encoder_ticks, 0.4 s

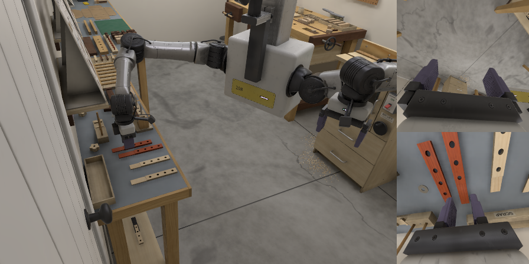R joints 102 44 -115 95 -83 72 73, 556 -263 64, 0 0 -100, 43 90 0, 32. L joints 10 114 12 123 122 -94 35, 322 410 316, 0 0 -100, 0 -100 0, 94. Torso joints 358. Base. Camera 1080 531 784, -62 -52 -59, -65 76 2
3205,2550,738,3131,1108,2872,2883,32,2164,3346,2182,3451,3438,974,2446,94,358,0,0,2048

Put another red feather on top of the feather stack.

3177,2545,732,3121,1090,2848,2886,32,2165,3345,2181,3451,3438,973,2446,94,358,0,0,2048
